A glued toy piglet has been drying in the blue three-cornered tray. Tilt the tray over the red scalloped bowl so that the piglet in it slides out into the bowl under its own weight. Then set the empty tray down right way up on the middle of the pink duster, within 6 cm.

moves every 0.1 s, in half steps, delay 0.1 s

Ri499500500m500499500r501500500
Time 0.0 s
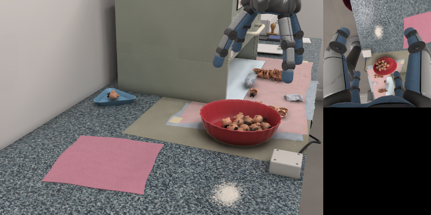C523 R548552430492600504467494594150t500414647i586500647m500586647r414500647e642502444

Ri495500501m500495501r505500501
Ri483500505m500483505r517500505
Ri483500505m500483505r517500505
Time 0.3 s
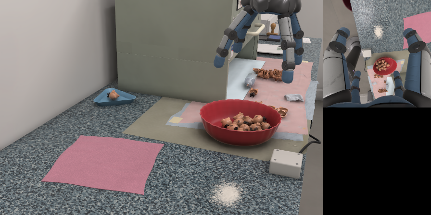C523 R548552430492600504467494594150t500414647i582500647m500582647r418500647e642502444

Ri483500504m500483504r517500504
Ri483500502m500483502r517500502
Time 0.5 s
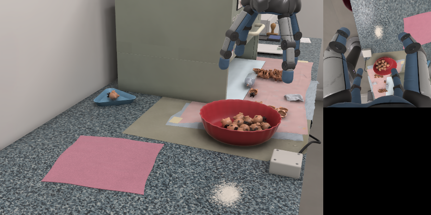C523 R548552430492600504467494594141t500414647i571500651m500571651r429500651e642502444

Ri483500502m500483502r517500502
Ri483500501m500483501r517500501
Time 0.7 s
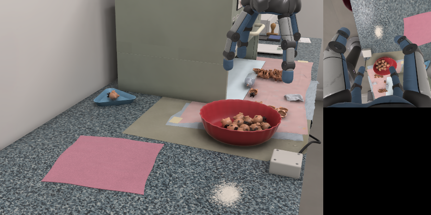C523 R548552430492600504467494594131t500414647i561500652m500561652r439500652e642502444

Ri483500500m500483500r517500500
Ri483500499m500483499r517500499
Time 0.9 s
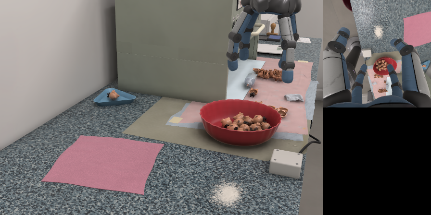C523 R548552430492600504467494594121t500414647i551500653m500551653r449500653e642502444

Ri483500498m500483498r516500498
Ri484500497m500484497r514500498
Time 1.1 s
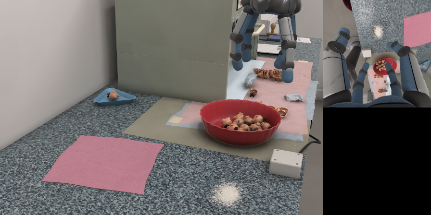C523 R548552430492600504467494594111t500414647i541500653m500541653r459500653e642502444

Ri487500497m500484496r513500498
Ri490500497m500484495r511500499
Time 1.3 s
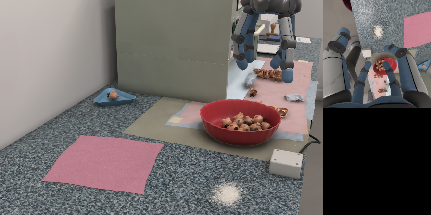C523 R548552430492600504467494594101t500414647i531500651m500531651r468500651e642502444

Ri493500497m500485495r511500499
Ri495500497m500485494r511500498
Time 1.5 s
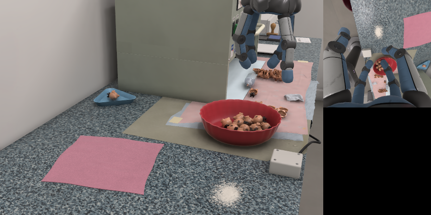C523 R548552430492600504467494594092t500414647i525500649m500521648r474500651e642502444

R495502507498504502500m500485493r512500497
R490506520497508505500m500486492r512500496
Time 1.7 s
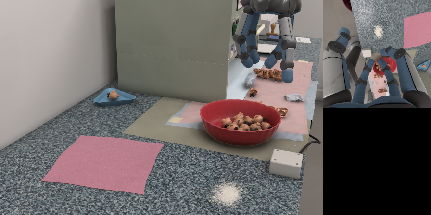C523 R548552430492600504467494594083t500414647i522500647m500513645r481500650e642502444

R476512543494516509500m500486492r511500496
R464518568490524514500m500487491r508500497
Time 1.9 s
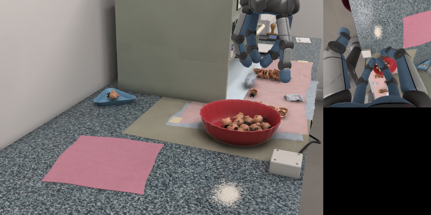C523 R547552431491600503469495595074t500414647i521500647m500504640r488500648e642502444

R450524591487532517500m500488490
R440530611484538521500m499488490
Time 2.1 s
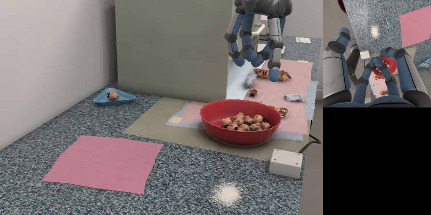C523 R544554436488599501476496597066t500414647i521500647m501496634r491500646e642501445

R432532625482542524500m499489489
R432534633482544524500m500490489e479488528
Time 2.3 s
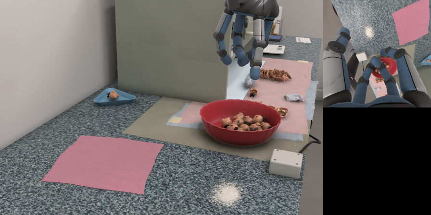C523 R539556445482598498486499599059t500414647i521500647m500489628r493500645e642501446

R430534635482542524500m500492489
R432534635484542523500m500494491
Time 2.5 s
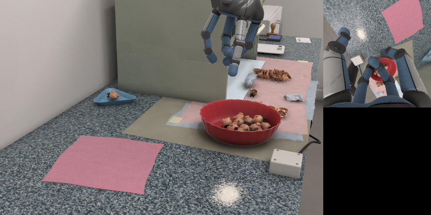C523 R534559455476597496497504600053t500414647i521500647m500483622r494500645e640500448

R430534635484540523500m500496493
R432534635484540523500m500498494
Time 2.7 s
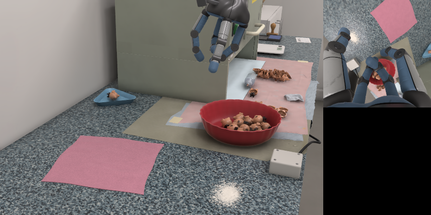C523 R528561465470595494508509599050t500414647i521500647m500480616r494500645e638499450

R430536635484538521500m500499495
R432536635486538521500m500499495
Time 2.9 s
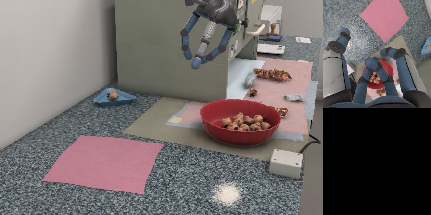C523 R523564475463593494518514597049t500414647i521500647m500479612r494500645e634500453

R432536635486538521500m500500495
R432536635486538521500m500500495e436516547
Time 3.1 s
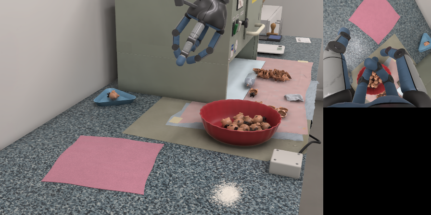C523 R517567486458591494527519594048t500414647i521500647m500478610r494500645e629501455

R432538635486538521500m500500495
R432540633486536521500m500500495
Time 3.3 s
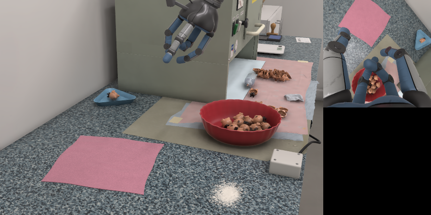C523 R512569496452588495535524590048t500414647i521500647m500478606r494500645e624502458

R432542633486536521500m500500495
R432544633486536521500m500500495
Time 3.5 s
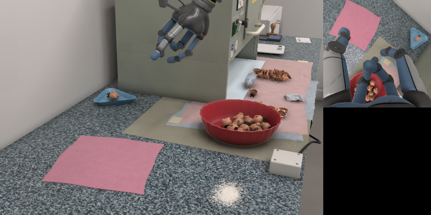C523 R506572507447585496542530586048t500414647i521500647m500478603r494500645e619504462

R431546631484538523500m500501495
R433550629484538523500m500501495
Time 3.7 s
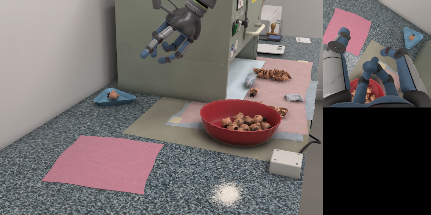C523 R501576517443582498549536580048t500414647i521500647m500478600r494500645e613507466

R433554629484540523500m500501495e433552568
R432558627484540523500e436558571
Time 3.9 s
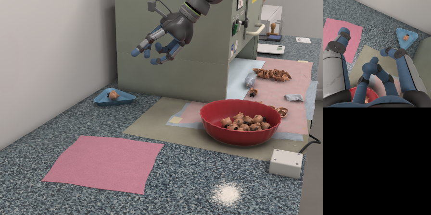C523 R495579527438578501554542573049t500414647i521500647m500479597r494500645e607511471

R432564623484540523500e433574564
R431572617482542524500e433588557
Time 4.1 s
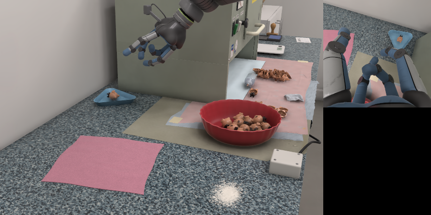C523 R490584537434575505559548565049t500414647i521500647m500479595r494500645e602515476

R436578604484540523500
R441582586486538521500
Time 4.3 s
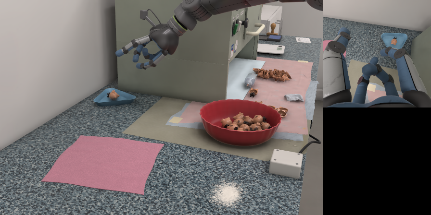C523 R484589546430571509563555555050t500414647i521500647m500479594r494500645e597522481

R453574562487530519500
R465562539490522514500
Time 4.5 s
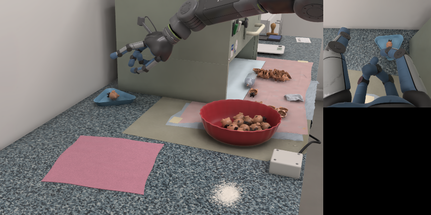C523 R480595553427567514565560547050t500414647i521500647m500479594r494500645e593529485

R478542523
hold
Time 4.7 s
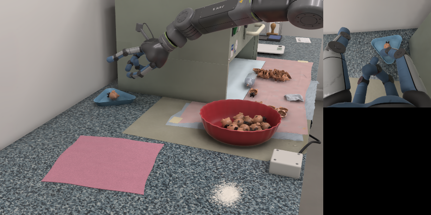C523 R477600557426565516565564541049t500414647i521500647m500479594r494500645e590534488

R494510503
R498504502500502500500
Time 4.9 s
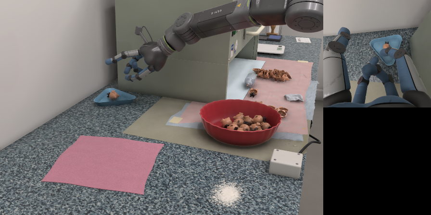C523 R476602557425564517565565540049t500414647i521500647m500479594r494500645e589536489

hold
hold
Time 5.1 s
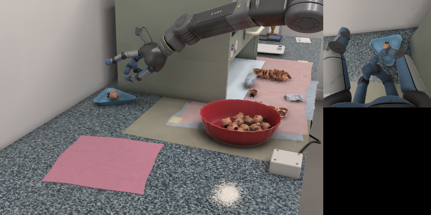C523 R476602557425564517565565540049t500414647i521500647m500479594r494500645e589536489

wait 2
R500508498
R498520498
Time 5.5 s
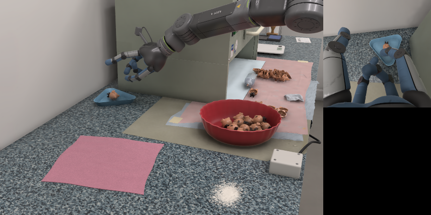C523 R476602558425564517565565539049t500414647i521500647m500479594r494500645e589536489

R495538497
R491556498
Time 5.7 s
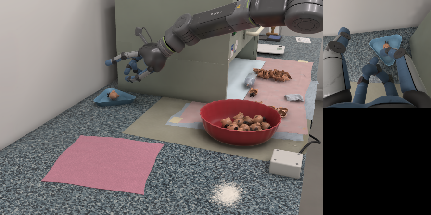C523 R476603557425564517565565539049t500414647i521500647m500479594r494500645e589537489

R487572498e488540514
R484582499e487548519
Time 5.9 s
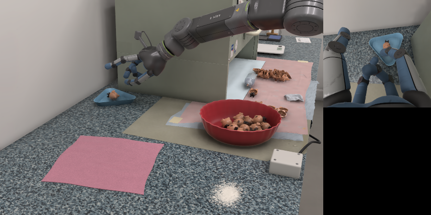C523 R475606557426564517565565539049t500414647i521500647m500479594r494500645e588539489

R480582500e486552523
R478576500e488554523
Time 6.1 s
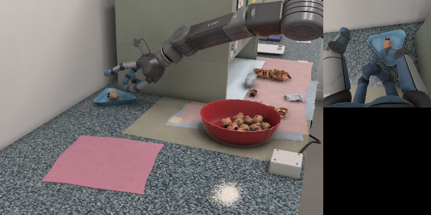C523 R474613557426565517565565539049t500414647i521500647m500479594r494500645e587542491

R480562502
R484546503
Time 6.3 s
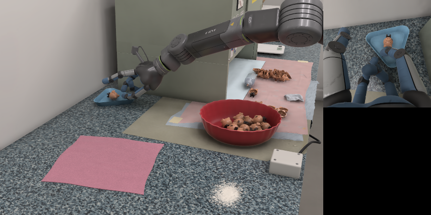C523 R472619557426565517565565539049t500414647i521500647m500479594r494500645e586547493

R489530504
R490518502
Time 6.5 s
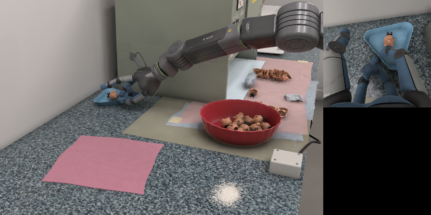C523 R471623557426565517565565539049t500414647i521500647m500479594r494500645e585550494

hold
hold
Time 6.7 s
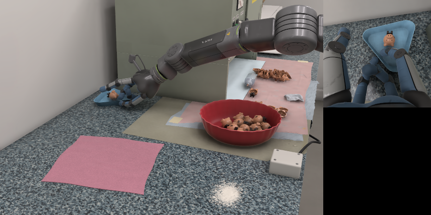C523 R470625558426564517565565539049t500414647i521500647m500479594r494500645e585552495

hold
R500500502
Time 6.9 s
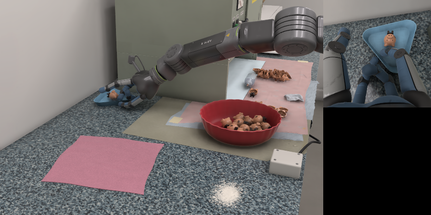C523 R470625558425564517565565539049t500414647i521500647m500479594r494500645e585553495

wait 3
Ri493500500r503500497
Ri488500496
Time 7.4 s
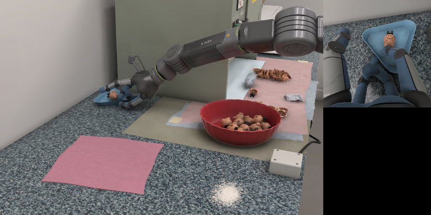C523 R470625558425564517565565539049t500414647i521500647m500479594r494500645e585553495

Ri488500495r503500498
Ri487500494
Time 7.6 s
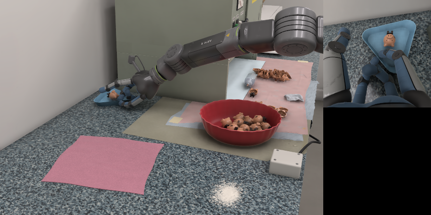C523 R470625558426564517565565539049t500414647i514500645m500479594r497500643e585553495

Ri488500495
Ri488500495r502500500
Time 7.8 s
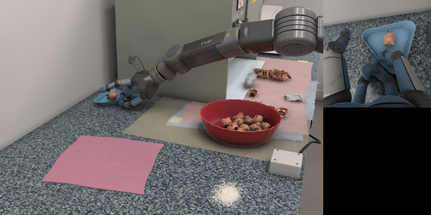C523 R470625558425564517565565539049t500414647i510500643m500479594r496500643e585553495

Ri488500493r504501499
Rr506501498
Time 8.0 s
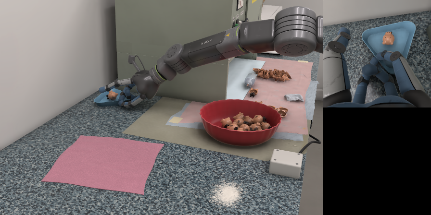C523 R470625558425564517565565539049t500414647i508500644m500479594r495500644e585553495

Rr508501496
Rr510501494
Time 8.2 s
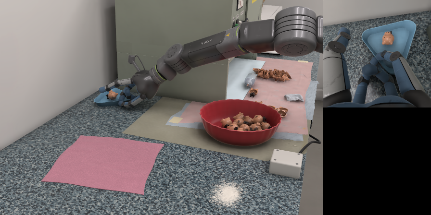C523 R470625558425564517565565539049t500414647i508500643m500479594r495500644e585553495

hold
hold
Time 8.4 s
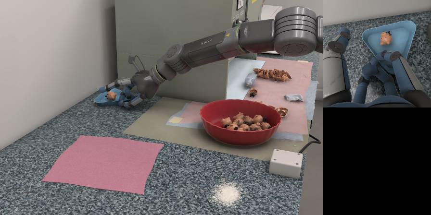C523 R470625558425564517565565539049t500414647i509500643m500479594r496500644e585553495

Ri487500493r502500498
Rr503500497
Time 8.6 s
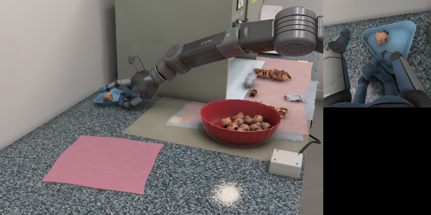C523 R470625558425564517565565539049t500414647i509500643m500479594r496500644e585553495

Rr505500496
Rr508500494
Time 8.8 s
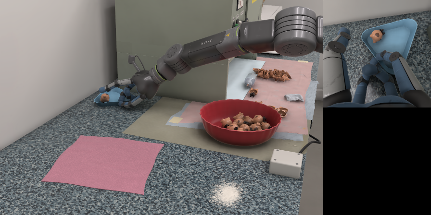C523 R470625558425564517565565539049t500414647i507499643m500479594r494500644e585553495

Ri489501493r512501493
hold
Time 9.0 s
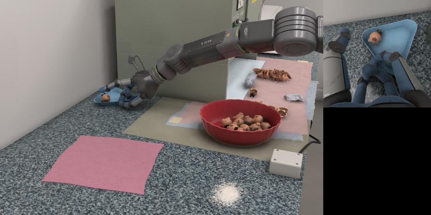C523 R470625558425564517565565539049t500414647i507499643m500479594r494500643e585553495

hold
hold
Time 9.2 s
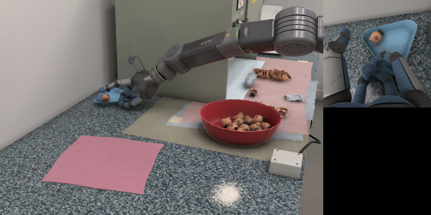C523 R470625558425564517565565539049t500414647i507500643m500479594r495500643e585553495

hold
R500494500
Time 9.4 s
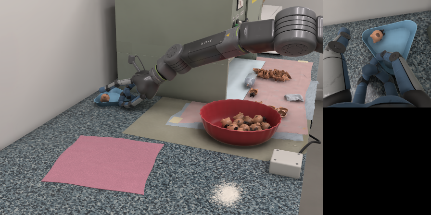C523 R470625558425564517565565539049t500414647i507500643m500479594r495500643e585553495

R500488500
R500474498499500494500
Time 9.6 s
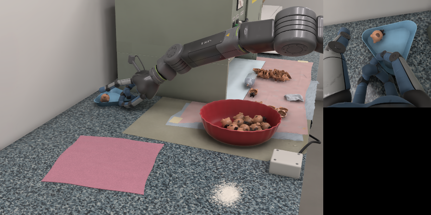C523 R470625558426564517565565539049t500414647i507500643m500479594r495500643e585553495

R500458498498502488500
R502438491494506481500
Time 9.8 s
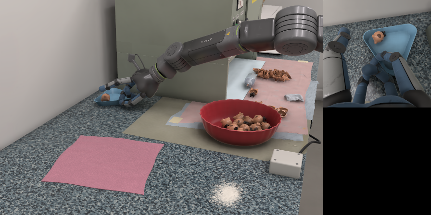C523 R470623558426565517566564539049t500414647i507501643m500479594r495501643e585552495

R508424488493516475500
R518420478494530477500
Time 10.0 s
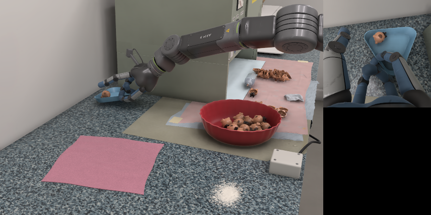C523 R470619557430569517570561537049t500414647i507501643m500479594r495501643e585551495

R527426469497542484500
R535436459499550492500
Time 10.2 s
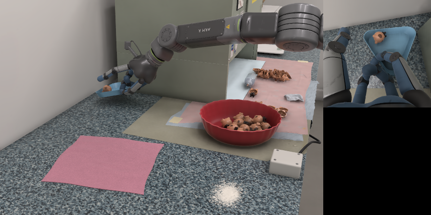C523 R472613556436574521576557531049t500414647i507501643m500479594r495501643e586550493

R540446452500552498500e517482395
R545454447500552502500e522486392
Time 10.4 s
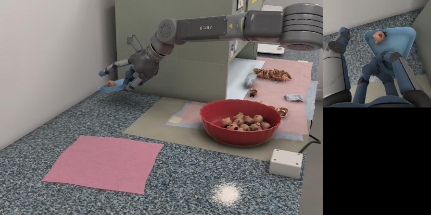C523 R474608553441576529581555520049t500414647i507501643m500479594r495501643e586548486

R550462442503552504500e529486395
R555468435505552505500e533488394
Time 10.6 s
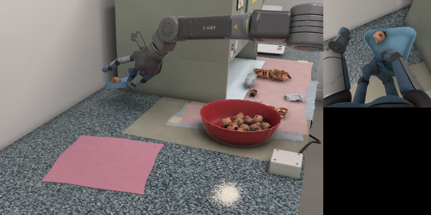C523 R478604549445575536583556509049t500414647i507501643m500479594r495501643e588547478

R560472430505554505500e540490397
R566478420507554505500e546492398
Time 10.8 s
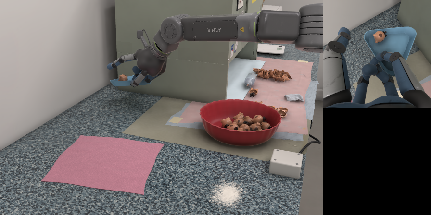C523 R482602544450574544582557498049t500414647i507501643m500479594r495501643e590545470

R573480415507552507500e549504395
R580484407509550506500e555520392
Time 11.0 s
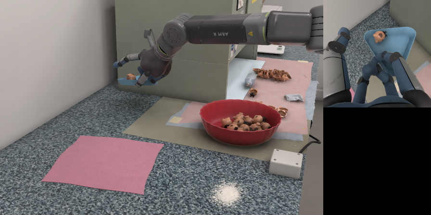C523 R488600538456573552580558488049t500414647i507501643m500479594r495501643e593544462

R585486402509548506500e560526395
R589492400509544504500e563526403
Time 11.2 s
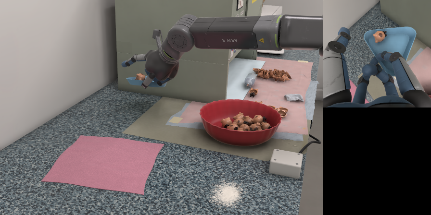C523 R494599531461571559577560479049t500414647i507501643m500479594r495501643e597545453

R591494397509540504500e566526410
R591496397509536502500e570530416
